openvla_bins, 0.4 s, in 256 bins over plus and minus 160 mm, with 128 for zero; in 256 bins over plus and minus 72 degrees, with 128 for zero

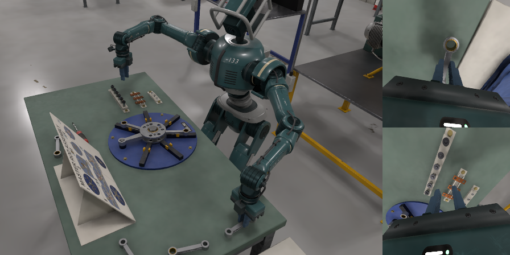R -353 -270 1681, -4 80 60, 37 -55 75, 28. L 179 321 1085, -4 80 60, 58 50 -64, 14. Base. Camera 955, 4 -80 -60

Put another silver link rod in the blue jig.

128 128 128 128 128 128 64 104 60 147 128 123 125 0 128 128 128
